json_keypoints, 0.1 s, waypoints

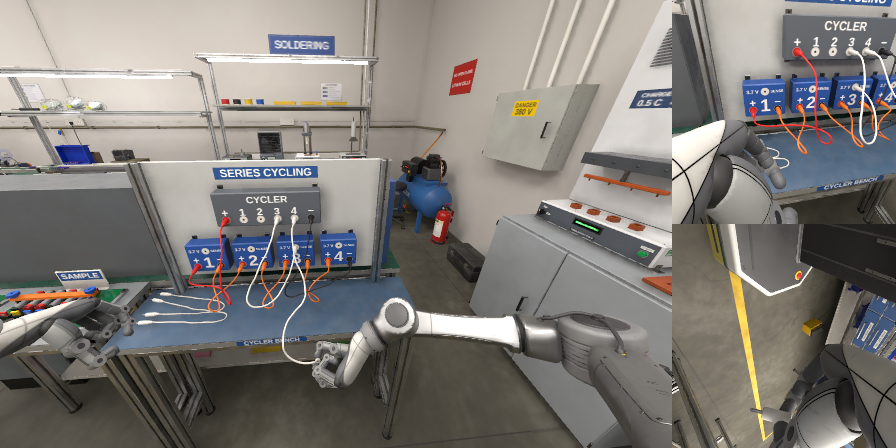R 490 20 809, 41 87 -27, -82 22 -53, 0, tips 18 41 120, 19 61 123, 7 49 68, -11 46 60. L 450 361 961, 5 -57 -82, -100 -9 0, 11, tips 17 -31 122, 18 -70 123, 7 -47 80, -11 -43 71. Base. Camera 146 -6 1338, 90 -7 -44, -8 -100 0
{"right": {"points": [440.3, -84.6, 842.2, 498.3, 17.3, 814.6, 481.9, 21.8, 804.1], "thumb": [18.3, 41.3, 120.4], "index": [19.1, 61.4, 122.6], "middle": [6.9, 48.6, 67.5], "ring": [-10.9, 46.3, 60.0]}, "left": {"points": [443.8, 429.9, 1059.6, 434.9, 359.7, 961.4, 465.6, 362.7, 961.4], "thumb": [16.6, -31.5, 121.9], "index": [17.8, -70.3, 123.4], "middle": [6.8, -46.7, 80.4], "ring": [-10.8, -43.3, 71.2]}, "base": [0.0, 0.0, 0.000]}

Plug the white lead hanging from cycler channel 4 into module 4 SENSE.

{"right": {"points": [455.6, -101.5, 894.4, 506.5, -0.2, 853.9, 491.1, 0.5, 841.2], "thumb": [21.2, 68.8, 106.9], "index": [25.3, 34.6, 103.9], "middle": [6.9, 48.1, 67.8], "ring": [-10.9, 45.2, 61.2]}, "left": {"points": [443.6, 429.9, 1059.5, 435.2, 359.8, 961.3, 464.8, 362.6, 961.3], "thumb": [16.4, -31.6, 121.7], "index": [17.6, -70.0, 123.2], "middle": [6.8, -46.8, 80.7], "ring": [-10.8, -43.3, 70.3]}, "base": [0.1, -0.1, 0.000]}
